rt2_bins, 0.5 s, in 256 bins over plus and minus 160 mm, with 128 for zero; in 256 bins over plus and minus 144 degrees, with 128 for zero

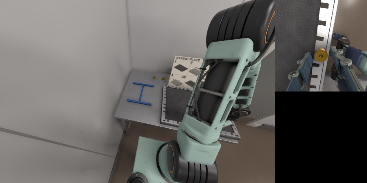R 270 -225 83, 0 1 -100, -92 -39 0, 46. Base. Head 12 52. Camera -7 151 715, 60 13 -79, 21 -98 0

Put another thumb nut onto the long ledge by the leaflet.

0 144 140 154 127 128 143 171 128 128 128 128 128
